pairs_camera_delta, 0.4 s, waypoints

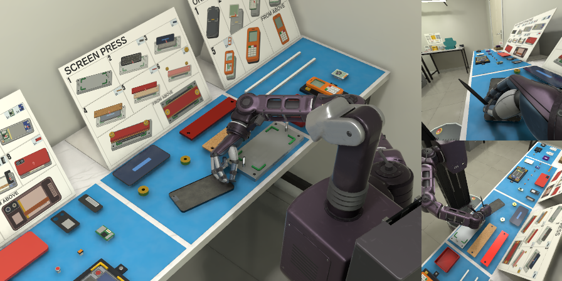R 45 98 1508, 17 98 -9, -95 14 -27, 2, tips 14 32 104, 21 47 105, 4 45 104, -8 34 49, -17 32 45. Base. Camera 1105, 0 -75 -66

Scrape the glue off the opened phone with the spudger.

position x=-14 y=-15 z=+17 grip=-2 thumb thumb_x=+2 thumb_y=+23 thumb_z=-10 index index_x=-3 index_y=-11 index_z=-5 middle middle_x=+0 middle_y=-10 middle_z=-5 ring ring_x=+0 ring_y=+0 ring_z=+0 little little_x=+1 little_y=+0 little_z=+0
